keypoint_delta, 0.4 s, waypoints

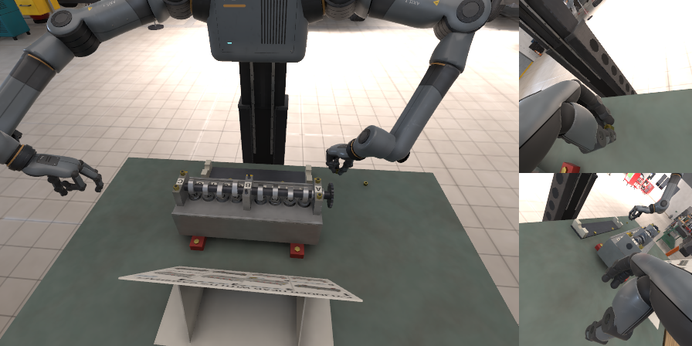R -504 519 488, 0 100 -1, 97 0 25, 72, tips 17 2 124, 28 91 125, 6 91 125, -13 40 67. L 263 618 656, 1 100 0, 52 0 -86, 4, tips 17 -35 124, 24 -57 124, 6 -54 124, -13 -41 58. Base. Camera 704, -1 69 72, 100 2 0

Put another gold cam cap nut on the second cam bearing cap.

R500500499505500501496500499t500500500i500500500m500500500r500500500 L411450449502500511494500493t501489496i499506498m500505497r500500499 B500500500
